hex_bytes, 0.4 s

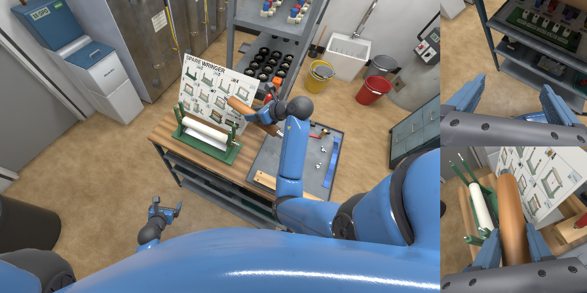R 131 572 492, -50 70 50, 70 -1 71, 44. L -239 860 202, 2 74 67, 99 8 -11, 94. Base. Camera 1682, 0 86 51, 100 0 0

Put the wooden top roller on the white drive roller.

B5C523A1499780E65DA37800800800800800800000800800800
